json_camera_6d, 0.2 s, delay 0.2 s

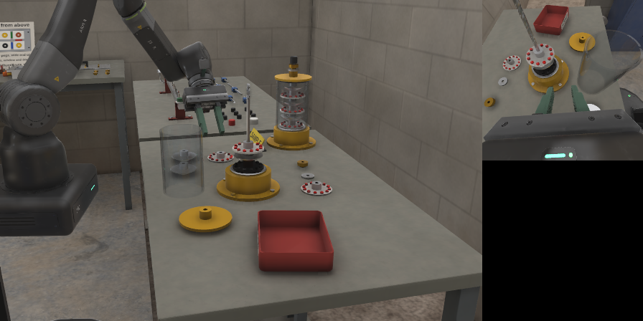R -72 -78 1255, 24 89 -39, -94 11 -31, 34. Base. Camera 475, 0 -94 -34
{"arm": {"position": [-0.072, -0.078, 1.255], "rotation": [0.234, -0.439, -0.867, -0.943, 0.113, -0.312], "gripper": 0.034}, "base": [0.000, 0.000, 0.000]}

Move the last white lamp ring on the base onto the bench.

{"arm": {"position": [-0.004, -0.092, 1.206], "rotation": [0.230, -0.444, -0.866, -0.942, 0.120, -0.313], "gripper": 0.034}, "base": [0.000, 0.000, 0.000]}
